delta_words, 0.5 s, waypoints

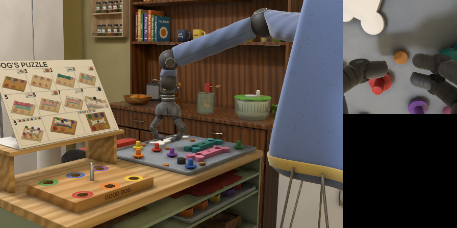R -10 411 1858, 0 100 0, 97 0 -24, 32, tips 0 -28 158, 15 26 160, -15 26 160. Base. Camera 1338, 0 15 99, 100 -1 0

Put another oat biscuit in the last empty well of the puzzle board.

R down 39 away 1 tipaway 0 close 9t500506500i500495500m500496500 B500500500
